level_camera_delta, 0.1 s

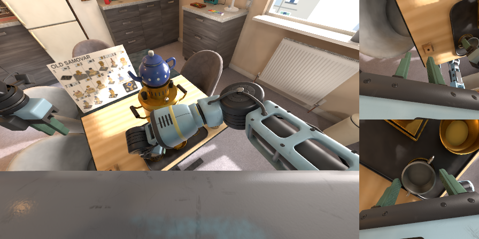R -121 544 210, 3 97 22, 99 0 -16, 84. L -384 326 188, 0 100 0, 100 0 2, 34. Base. Head 0 54. Camera 1377, 0 81 58, 100 0 0

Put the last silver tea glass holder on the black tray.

R509468493 L500500500500500500500 B500500500
